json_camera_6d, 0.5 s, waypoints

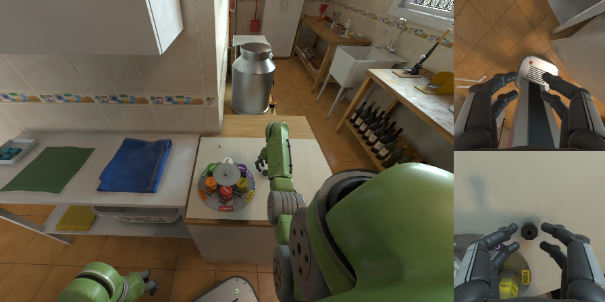R 201 93 865, 0 68 74, 86 37 -34, 37, tips 19 -26 147, 18 27 146, -18 26 146, -18 -26 146. L -263 441 517, 0 68 74, 67 -54 50, 40, tips 18 28 147, 18 -28 146, -18 -28 146, -18 28 147. Base. Camera 754, 0 -68 -74
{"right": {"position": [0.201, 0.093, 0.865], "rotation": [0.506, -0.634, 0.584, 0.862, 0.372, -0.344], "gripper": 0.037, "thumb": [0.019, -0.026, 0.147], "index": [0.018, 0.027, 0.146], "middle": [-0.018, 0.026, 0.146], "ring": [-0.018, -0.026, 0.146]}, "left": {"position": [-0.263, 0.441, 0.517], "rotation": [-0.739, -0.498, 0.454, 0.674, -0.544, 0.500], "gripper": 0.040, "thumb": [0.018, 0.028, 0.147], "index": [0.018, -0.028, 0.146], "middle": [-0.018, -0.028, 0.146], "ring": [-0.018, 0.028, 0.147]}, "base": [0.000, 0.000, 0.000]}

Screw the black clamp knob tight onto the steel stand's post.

{"right": {"position": [0.201, 0.111, 0.883], "rotation": [0.513, -0.631, 0.582, 0.858, 0.376, -0.349], "gripper": 0.021, "thumb": [0.019, -0.016, 0.147], "index": [0.018, 0.020, 0.146], "middle": [-0.018, 0.019, 0.146], "ring": [-0.018, -0.018, 0.146]}, "left": {"position": [-0.264, 0.441, 0.517], "rotation": [-0.739, -0.499, 0.452, 0.674, -0.544, 0.500], "gripper": 0.040, "thumb": [0.018, 0.028, 0.147], "index": [0.018, -0.028, 0.147], "middle": [-0.018, -0.028, 0.147], "ring": [-0.018, 0.028, 0.147]}, "base": [0.000, 0.000, 0.000]}
